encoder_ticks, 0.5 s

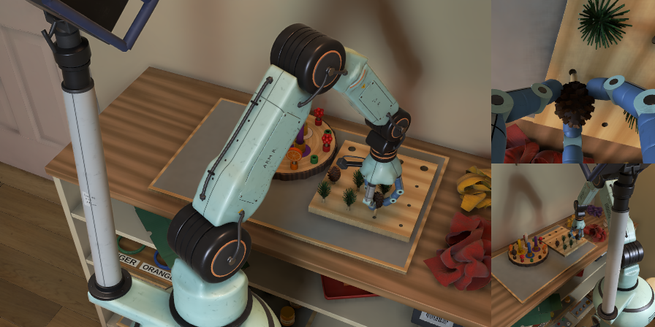R joints 24 31 107 5 36 -17, 429 -194 93, 0 0 -100, 98 -17 0, 25, tips 0 -19 147, 19 11 146, -18 10 146. Torso joints 296. Base. Camera -690 -456 1258, 64 35 -68, 45 -89 -4
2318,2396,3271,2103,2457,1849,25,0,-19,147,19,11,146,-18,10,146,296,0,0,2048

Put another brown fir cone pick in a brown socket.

2227,2288,3273,2079,2555,1866,10,0,-8,142,5,2,140,-4,2,140,296,0,0,2048
